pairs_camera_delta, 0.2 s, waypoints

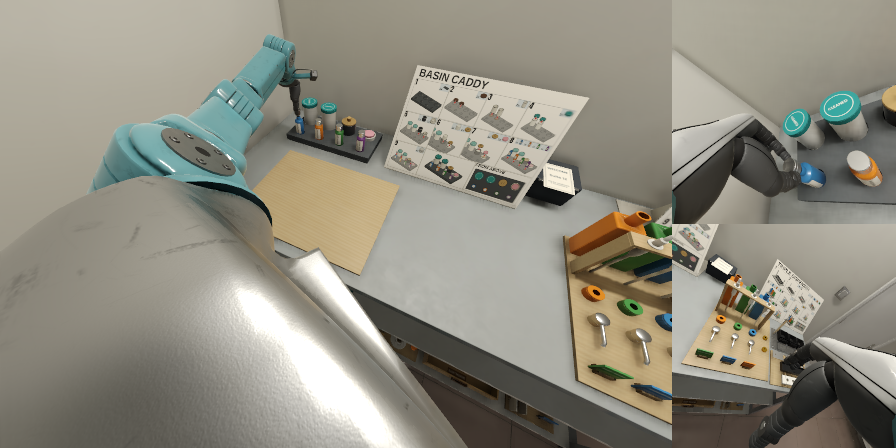R 547 299 130, 0 57 82, 83 -47 32, 96, tips 15 -12 123, 21 106 124, 4 106 125. L -138 -409 794, 0 57 82, 7 82 -57, 9, tips 15 -29 124, 15 -62 125, 7 -45 63. Base. Camera 538, 0 -57 -82

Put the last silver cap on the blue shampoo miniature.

R: position x=+0 y=+0 z=+0 rotation rx=+0.3 ry=+0.3 rz=-0.2 | L: position x=+1 y=+0 z=+0 rotation rx=+0.1 ry=+0.1 rz=+0.1 grip=-9 thumb thumb_x=+1 thumb_y=-7 thumb_z=-2 index index_x=+1 index_y=+7 index_z=-2 middle middle_x=+0 middle_y=+0 middle_z=+0 | base forward=+0 left=+0 turn_left=+0.0
